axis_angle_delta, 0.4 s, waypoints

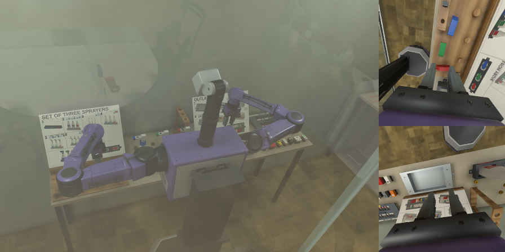R 405 -336 274, 1 0 -100, -4 100 0, 34. L 349 426 189, 0 0 -100, 100 3 0, 32. Base. Camera -717 455 1361, 68 -33 -65, -34 -93 12

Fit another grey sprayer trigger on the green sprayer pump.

right position: 0.0 0.0 0.0
left position: -1.6 10.9 -6.6; rotation: 0.92 -0.38 0.07 0.4
